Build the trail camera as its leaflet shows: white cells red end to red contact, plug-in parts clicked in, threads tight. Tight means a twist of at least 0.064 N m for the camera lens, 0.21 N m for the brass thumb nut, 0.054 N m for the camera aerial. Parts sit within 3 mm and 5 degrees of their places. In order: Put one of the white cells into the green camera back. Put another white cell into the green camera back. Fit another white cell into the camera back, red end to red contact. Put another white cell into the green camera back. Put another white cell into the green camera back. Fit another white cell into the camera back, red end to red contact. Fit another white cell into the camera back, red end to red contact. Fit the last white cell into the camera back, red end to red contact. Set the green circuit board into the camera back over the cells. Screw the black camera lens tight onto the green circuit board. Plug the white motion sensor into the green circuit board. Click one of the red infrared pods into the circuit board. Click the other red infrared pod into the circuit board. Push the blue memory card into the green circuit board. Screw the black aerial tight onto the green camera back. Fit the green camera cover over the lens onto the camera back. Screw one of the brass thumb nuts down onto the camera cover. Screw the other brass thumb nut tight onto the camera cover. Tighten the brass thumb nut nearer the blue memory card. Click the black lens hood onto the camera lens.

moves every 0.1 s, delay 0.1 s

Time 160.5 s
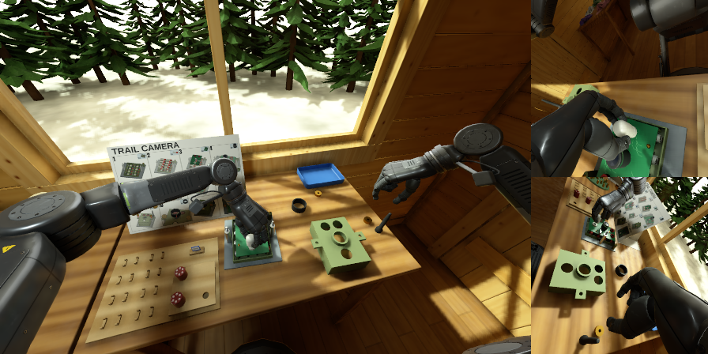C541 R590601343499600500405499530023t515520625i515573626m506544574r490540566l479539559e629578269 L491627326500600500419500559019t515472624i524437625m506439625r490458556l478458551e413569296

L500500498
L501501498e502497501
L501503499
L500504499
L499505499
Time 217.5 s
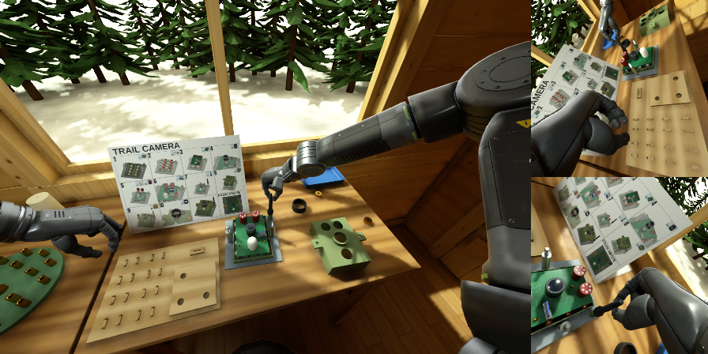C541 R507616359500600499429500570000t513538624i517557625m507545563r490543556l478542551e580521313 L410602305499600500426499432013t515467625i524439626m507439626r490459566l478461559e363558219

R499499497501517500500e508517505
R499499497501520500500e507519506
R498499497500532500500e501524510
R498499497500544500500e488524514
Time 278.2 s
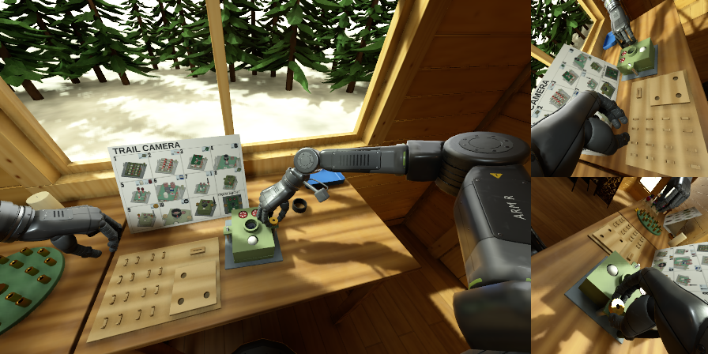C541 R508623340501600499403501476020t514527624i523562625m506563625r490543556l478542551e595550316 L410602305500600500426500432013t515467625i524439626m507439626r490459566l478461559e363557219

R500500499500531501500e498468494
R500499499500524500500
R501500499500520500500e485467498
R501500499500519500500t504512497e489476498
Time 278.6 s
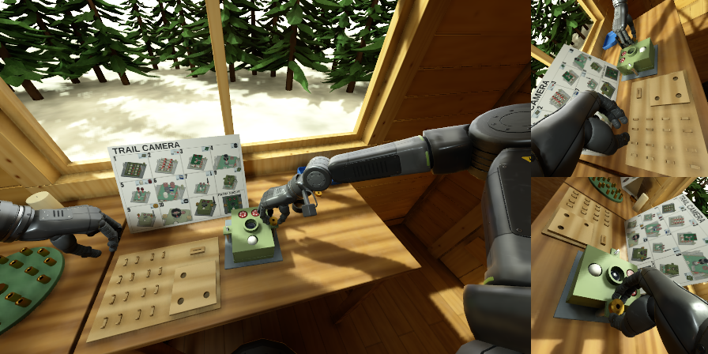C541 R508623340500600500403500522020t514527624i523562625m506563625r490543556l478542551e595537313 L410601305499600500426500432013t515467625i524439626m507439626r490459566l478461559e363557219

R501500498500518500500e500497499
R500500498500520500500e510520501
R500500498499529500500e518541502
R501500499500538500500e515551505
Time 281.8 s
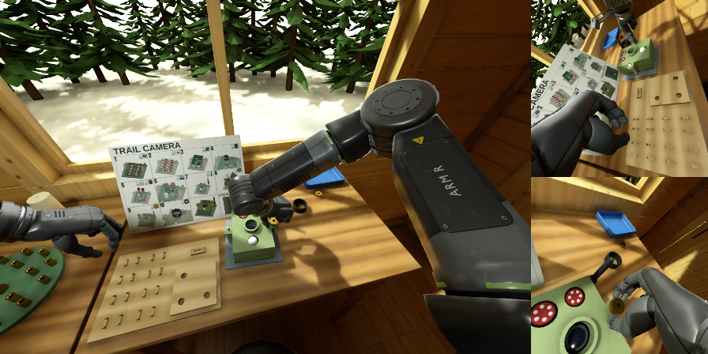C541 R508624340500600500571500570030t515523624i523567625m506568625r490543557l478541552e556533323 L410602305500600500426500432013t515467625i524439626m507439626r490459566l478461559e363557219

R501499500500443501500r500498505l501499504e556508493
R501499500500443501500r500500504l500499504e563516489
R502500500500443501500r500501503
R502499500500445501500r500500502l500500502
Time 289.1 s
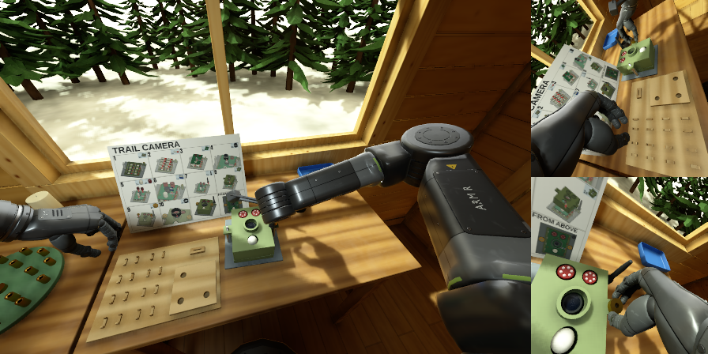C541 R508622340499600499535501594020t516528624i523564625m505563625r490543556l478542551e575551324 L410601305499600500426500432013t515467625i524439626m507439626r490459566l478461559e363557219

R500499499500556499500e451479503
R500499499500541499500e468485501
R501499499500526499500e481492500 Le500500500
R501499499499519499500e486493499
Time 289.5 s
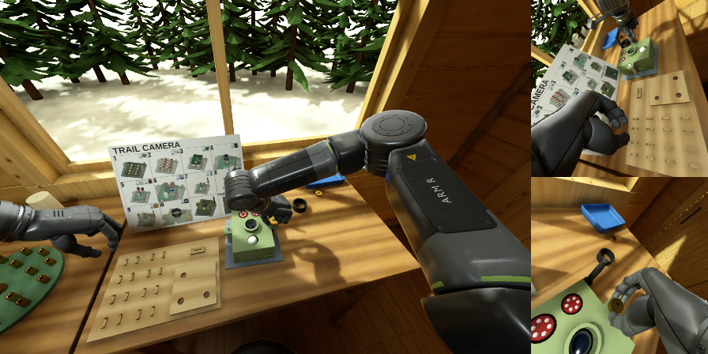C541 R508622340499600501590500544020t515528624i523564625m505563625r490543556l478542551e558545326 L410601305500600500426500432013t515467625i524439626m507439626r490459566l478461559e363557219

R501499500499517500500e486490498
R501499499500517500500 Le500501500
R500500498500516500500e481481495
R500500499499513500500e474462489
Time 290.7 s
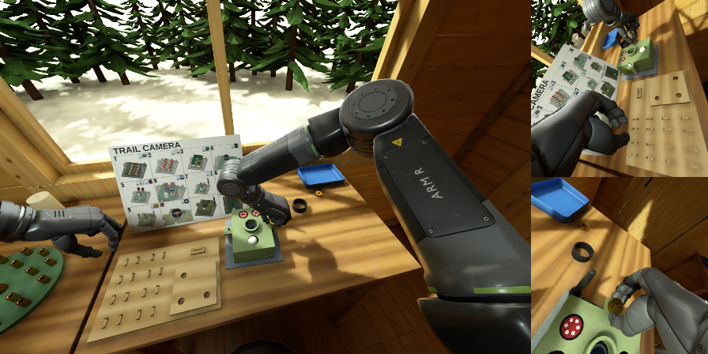C541 R509623340500600500600500508021t515527624i523564625m505563625r490543556l478542551e547534323 L410602305500600500426500432013t515467625i524439626m507439626r490459566l478461559e363557219

R501499500500458501500t500498500i500502500m500503500
R501499500500448501500t500497500i500503500m500503500
R501499500500443500500t500496500i500505500m500507500r500499502l500499501
R501499499500443500500r500500504l501498505
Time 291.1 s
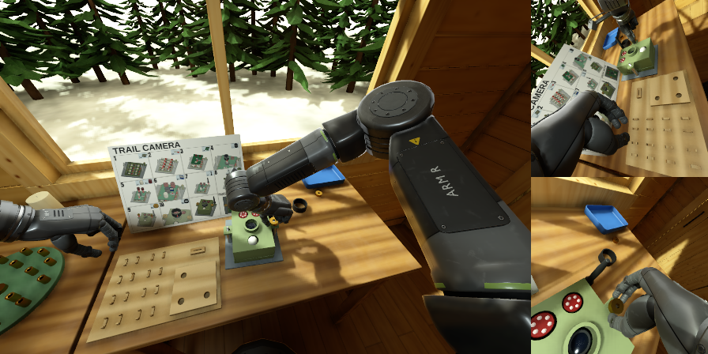C541 R508623340500600500580500561026t515525624i524567626m505566625r490543556l478542551e555534323 L410601305500600500426500432013t515467625i524439626m507439626r490459566l478461559e363557219

R501499499500442501500m501504500r500499504l500498504e550501494
R501499499500443501500m501501500r500497504l501498504e561516493
R501499500500444500500r500497504l501498503
R501499501501444501500r500498504l501499503
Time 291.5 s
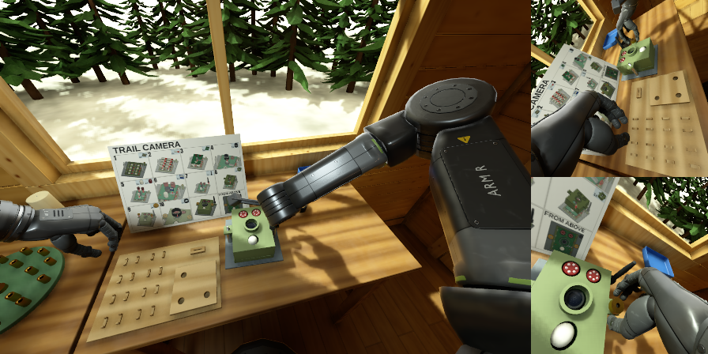C541 R508623340500600499507501600034t515523624i524571626m506572625r490541561l478539555e575534321 L410601305500600500426500432013t515467625i524439626m507439626r490459566l478461559e363557219

R501500500500444501500r500500502e541496481
R502500499500447501500r500500502l500500501
R501498501500461501500l500500501e506480489
R501498502500475501500r500500502
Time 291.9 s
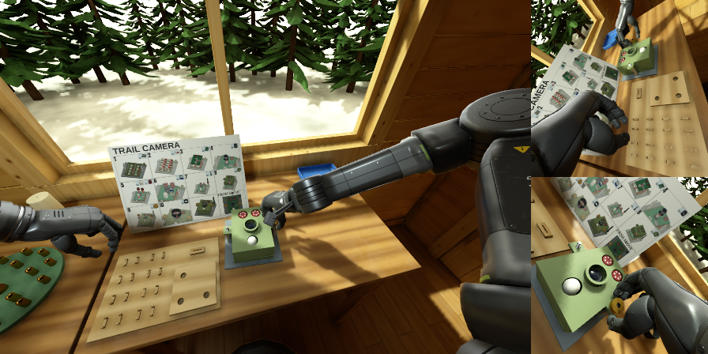C541 R508623339501600499432501574034t515522624i524571626m506572625r490540564l479538558e591533314 L410602305500600500426500432013t515467625i524439626m507439626r490459566l478461559e363557219

R500499502500483501500r500501501l500501501
R501499501500486500500e488485499
R502499501500486500500e492493500
R501499500500486500500e500500500
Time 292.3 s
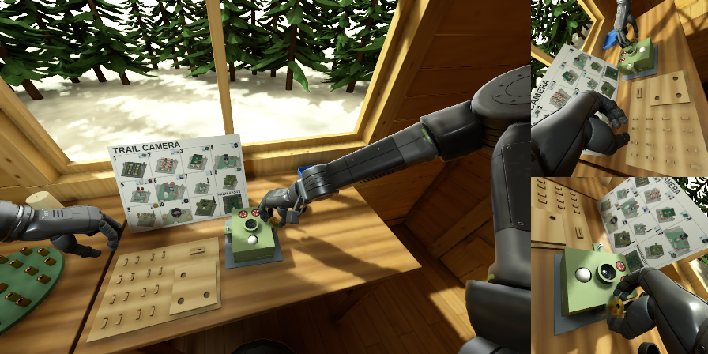C541 R508623340500600500413500550034t515522624i524571626m506572625r490540566l479539559e588525312 L410601305500600500426500432013t515467625i524439626m507439626r490459566l478461559e363557219

R501500500500486500500e508511501
R500499500500484500500
R501500500500479500500e527547503
R502500500500473500500e526557503
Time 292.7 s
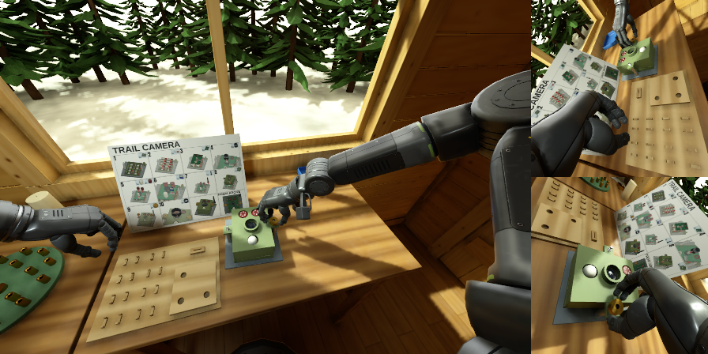C541 R508622340501600500405501530034t515522624i524571626m506572625r490540566l478539559e591530312 L410601305500600500426500432013t515467625i524439626m507439626r490459566l478461559e363557219

R503499500500471501500e517553502 Le500499500
R502499499500468501500
R501499500500460500500
R499499500500451500500
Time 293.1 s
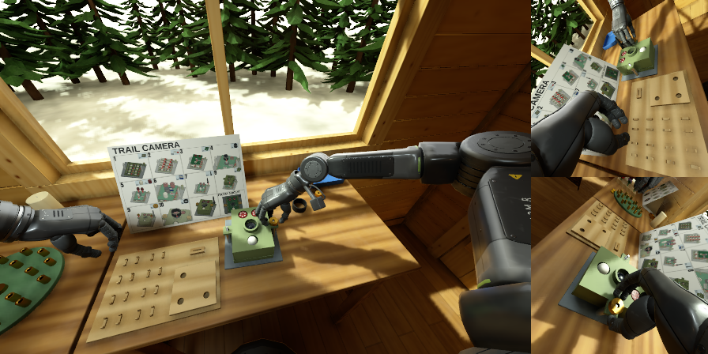C541 R508623340500600499400500495034t515522624i524571626m506572625r490540566l478539559e598551314 L410601305499600500426500432013t515467625i524439626m507439626r490459566l478461559e363557219

R499499500500446501500e462515520
R500500499500443501500
R501500499501442500500e451505518
R501499499501442500500
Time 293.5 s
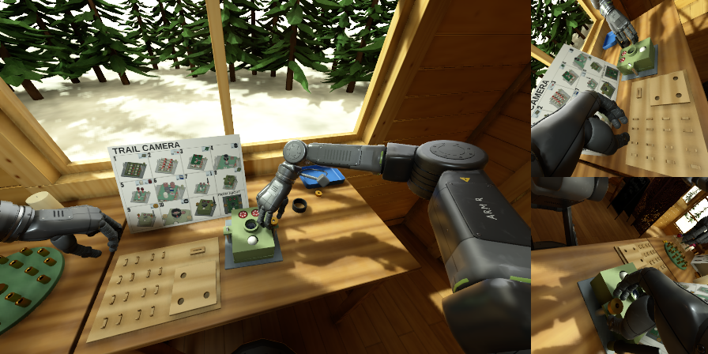C541 R508623340500600500435499424034t515522624i524571626m506572625r490540566l478539559e584558321 L410601305499600500426500432013t515467625i524439626m507439626r490459566l478461559e363557219

R501499500501442499500e448494512
R501500500501442499500
R502499500501441499500e460491504
R502499499501442499500
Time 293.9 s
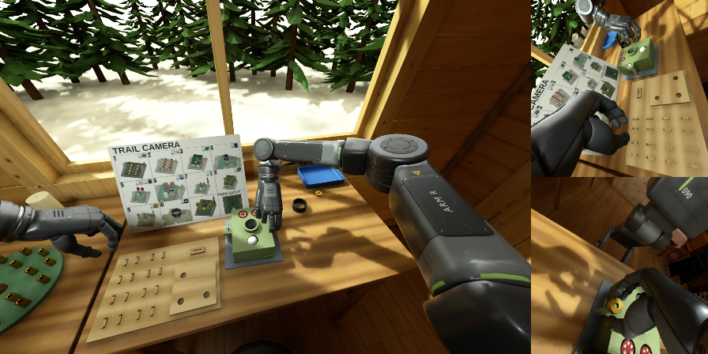C541 R508623340499600500514500401034t515522624i524571626m506572625r490540566l478539559e564557326 L410601305499600500426499432013t515467625i524439626m507439626r490459566l478461559e363557219

R502498500502442499500e475487500
R502499500502445499500e482483499
R502499500501463499500
R501499500500485500500
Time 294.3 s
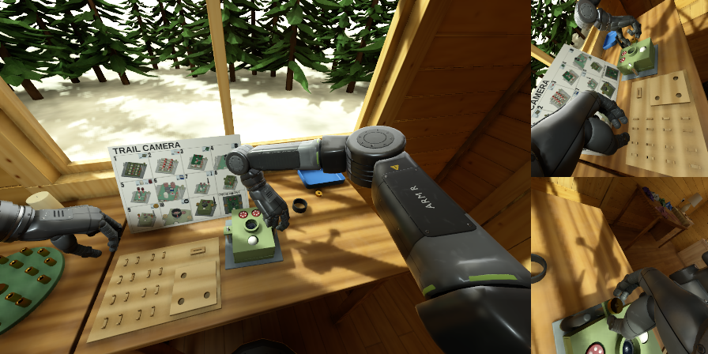C541 R508623340500600500583500444034t515522624i524571626m506572625r490540566l478539559e554553327 L410601305499600500426500432013t515467625i524439626m507439626r490459566l478461559e363557219

Re497497500
R501499500500500500500
hold
Rt500501501i500497500m500498500
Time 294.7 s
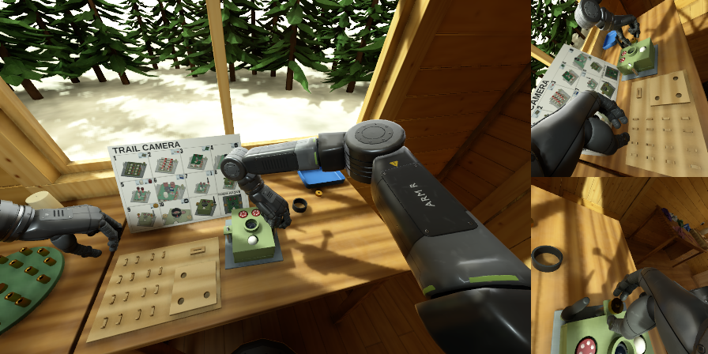C541 R508622340500600500590500456034t515522624i524571626m506572625r490540566l478539559e553551326 L410601305499600500426500432013t515467625i524439626m507439626r490459566l478461559e363557219

Rt500504501i500494500m500495500
R502499499500501500500t500504500i500494500m500495500
Rt500506500i500494500m500495500
Rt500506500i500494500m500495500
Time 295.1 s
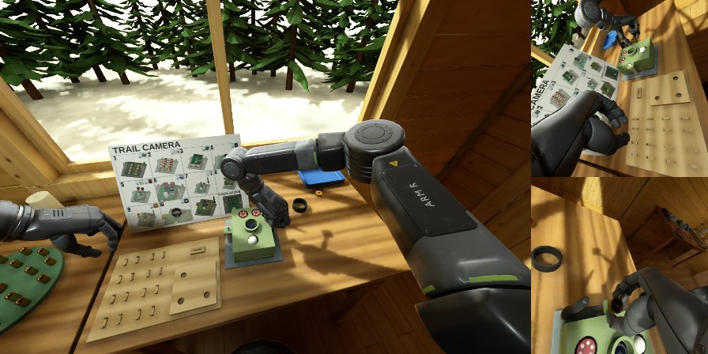C541 R508622340500600500589500455027t515525625i524566626m506568625r490540566l478539559e553551327 L410601305500600500426500432013t515467625i524439626m507439626r490459566l478461559e363557219

Ri500499500m500495500
Rt500502499i500497499m500499499
Rt500506498i499494498m500498498
R501500500500502500500t501511497i499492498m500496498r500500497l500500498
R501500500500513500500t501515496i499491498m500494498l501500497
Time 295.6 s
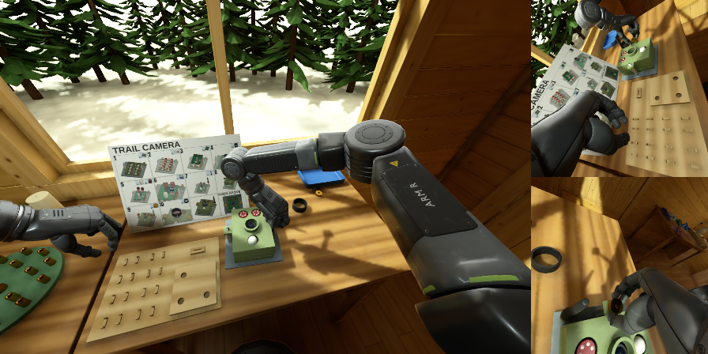C541 R508622340500600500589500455021t515528625i524564626m506564625r490540566l478539559e553551327 L410601305500600500426500432013t515467625i524439626m507439626r490459566l478461559e363557219

R500499499500527500500r500500497
R501499499501541500500r500500497l501501497e511506500
R501500499501552501500i498491497r500500497
R501500499500557501500t503513496r500500497l500500498e528507499
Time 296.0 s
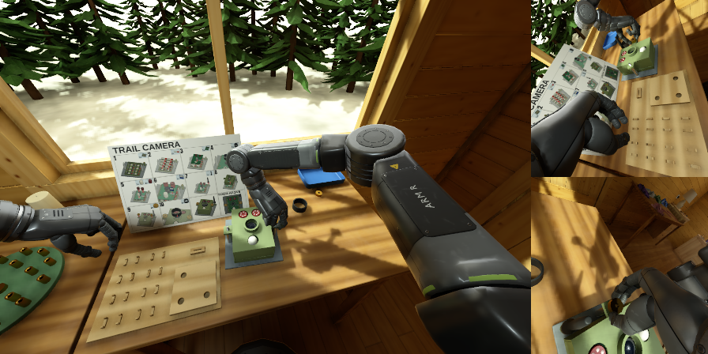C541 R508623340501600500568500426019t514529624i525564626m507564625r490540562l479540556e555553327 L410601305500600500426500432013t515467625i524439626m507439626r490459566l478461559e363557219

R501500499500558501500r500500497l500500498
R501499499500558500500e540501495
R501499499500557500500t504512497i498492498m499496499r500501497l500501498
R501499500500557500500t504511497i498493498m499497499e549497487
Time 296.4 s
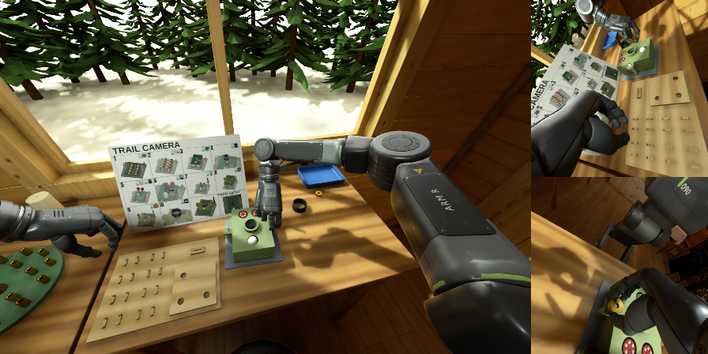C541 R508623340500600501501501400019t514529624i525563626m507563625r490540559l479540553e569556326 L410602305500600500426500432013t515467625i524439626m507439626r490459566l478461559e363557219

R502500499500557501500t503510498e549493484
R502500499500558501500t503511498r499501499l500501499
R501500499500557500500t503512497e541485480
R501499499500550500500t503514497i499492498m500496499r499502499
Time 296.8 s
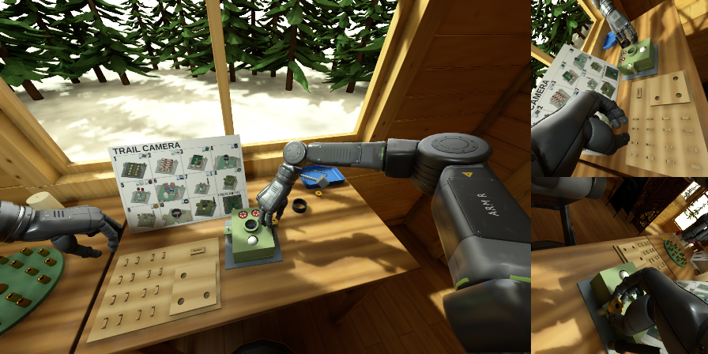C541 R508623340501600500419500441020t515528624i524563626m506563625r490541557l478541552e588553319 L410602305500600500426500432013t515467625i524439626m507439626r490459566l478461559e363557219

R501499499501541501500t503514496
R501500499501537500500i498491497e508471490
R501500499501530500500
R500500499500523500500
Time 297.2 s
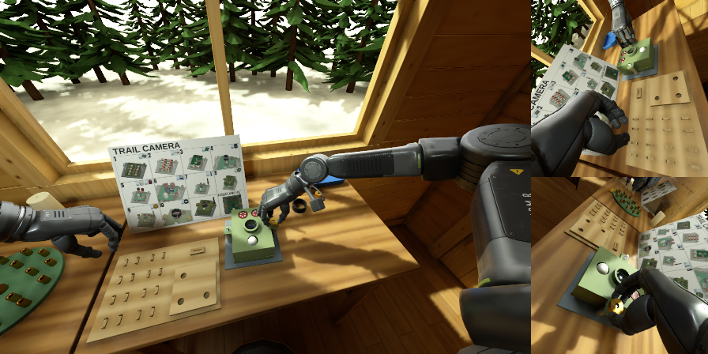C541 R508623340500600500400500503019t514529624i524563626m506563625r490543556l478542551e597544313 L410602305499600500426499432013t515467625i524439626m507439626r490459566l478461559e363557219

R500500499500520500500
R501500499500518499500e483470499
R501500499500517499500e491484499
R501500499500517500500e503506500
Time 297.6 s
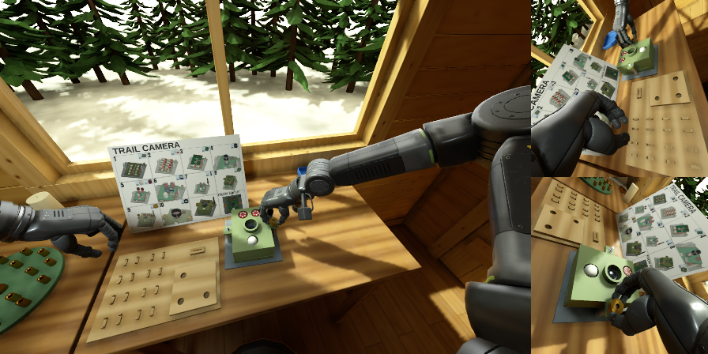C541 R508623340500600500406500533019t514529624i524563626m506563625r490543556l478542551e592531312 L410601305499600500426500432013t515467625i524439626m507439626r490459566l478461559e363557219

R501500498500522500500e515528501
R501500498500532499500t506514496e520547503
R501500500500542499500e511553506 Le500500500
R501500500500549500500
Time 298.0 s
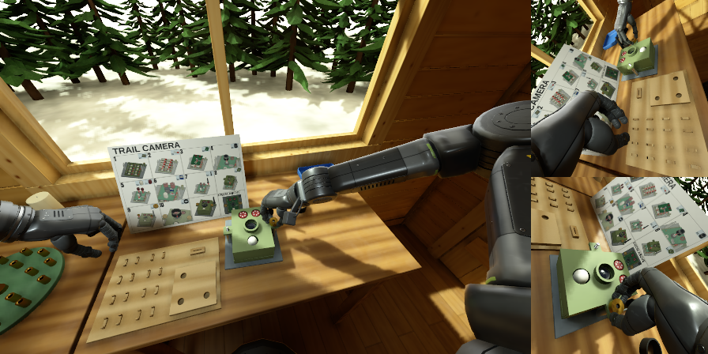C541 R508623340500600499422501562019t513529624i524563626m506563625r490543556l478542551e597540312 L410602305499600500426500432013t515467625i524439626m507439626r490459566l478461559e363557219

R501500500501555500500
R500500499501558499500e455510524
R500499500500559499500
R500499500500559499500e444503520
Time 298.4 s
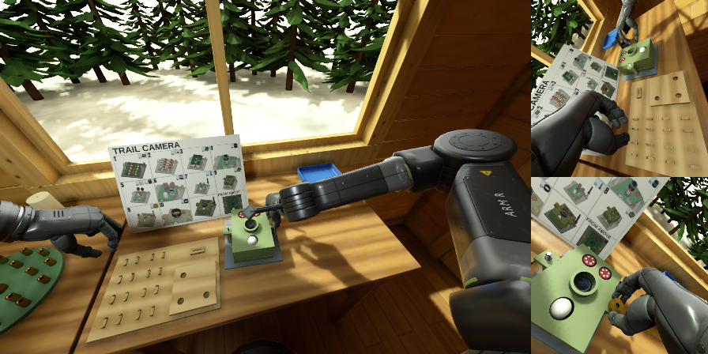C541 R508623340499600500487500599019t515529624i524564626m506563625r490543556l478542551e588551319 L410601305499600500426499432013t515467625i524439626m507439626r490459566l478461559e363557219

R500499500500558499500e447504515
R500500499500558498500e448494510
R500500499499558499500e449480504
R500499499500549499500e459477500 Le500500500
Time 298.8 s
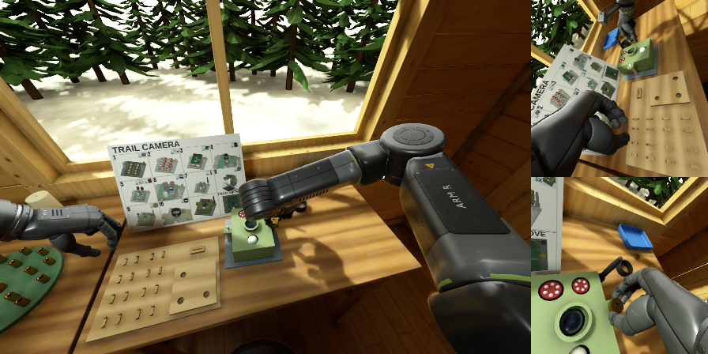C541 R508623340499600500565501576019t515529624i524564626m506563625r490543556l478542551e567551326 L410601305499600500426500432013t515467625i524439626m507439626r490459566l478461559e363557219

R500499499500534499500t503513497e472485499
R501499500499526499500e483492499
R501499500499524500500e485494499
R500500499499522500500e475474493
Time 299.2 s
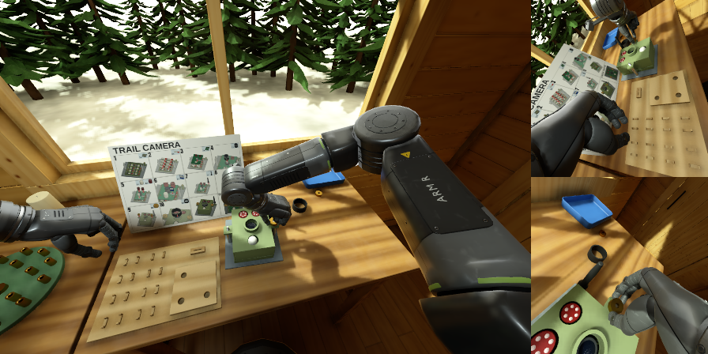C541 R508623340500600501596500529019t515529624i524564626m506563625r490543556l478542551e554544326 L410602305500600500426500432013t515467625i524439626m507439626r490459566l478461559e363557219

R500499499500515500500e475469491
R501499500500507500500
R501499500
hold
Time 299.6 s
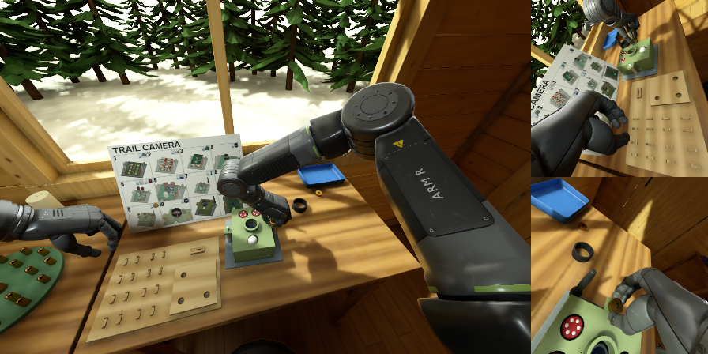C541 R509623340500600501600500506019t515529624i524564626m506563625r490543556l478542551e547535323 L410601305500600500426500432013t515467625i524439626m507439626r490459566l478461559e364557219

Rt502511497i499491498
Rt501505499i499496499m500498499
R501499499500498500500t500499500i500501500m500501500
R501500500500488500500i500501500
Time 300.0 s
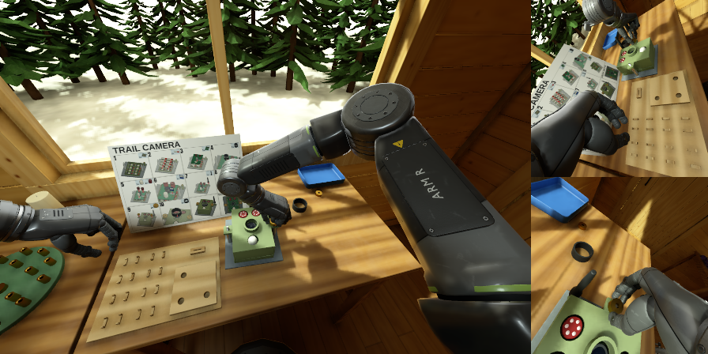C541 R508623340500600500600500507020t515528624i524564626m506563625r490543556l478542551e547535323 L410601305500600500426500432013t515467625i524439626m507439626r490459566l478461559e363557219

R501500500500475500500t500498500i500502500m500502500e511500501
R501499500500460500500t500498500i500502500m500502500
R501499500500449500500t500496500i500505500m500505500
R502499500500444500500t500496500i500505500m500507500r500499502l500500503e532493498
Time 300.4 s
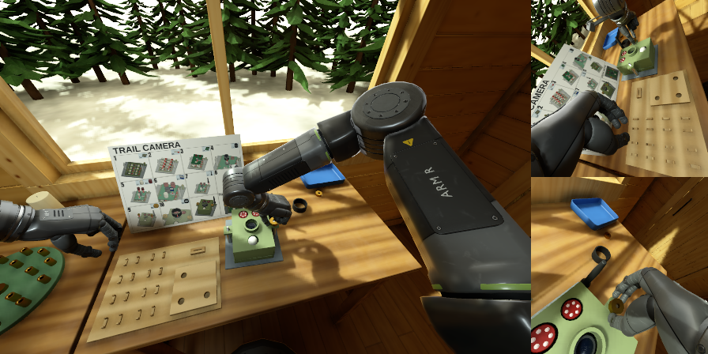C541 R508623340500600500587500549026t515526624i524567626m506566625r490543556l478542551e551535323 L410601305500600500426500432013t515467625i524439626m507439626r490459566l478461559e363557219

R501499499500443501500t500497500m500505500r500498506l500499504
R501499499500443501500m501502500r500499504l501498506e548500495
R501499499500442500500r500499506l501499503e556507492
R501499499500443500500r500499505l500500502e563519489
